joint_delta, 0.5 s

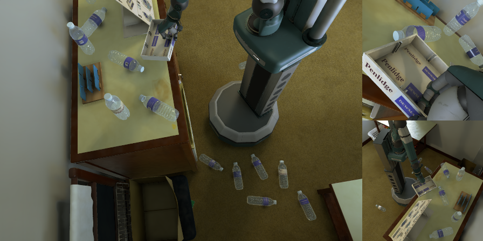R joints 42 24 133 -2 -4, 375 -265 1054, -18 10 -98, 77 -60 -21, 0, tips 16 27 122, 20 41 111, 5 41 109. Torso joints 815. Base. Camera 633 507 2001, -8 -36 -93, -86 49 -12

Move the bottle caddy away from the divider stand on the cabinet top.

R494611447498448500t502530487i500490491m500490491 B500500500
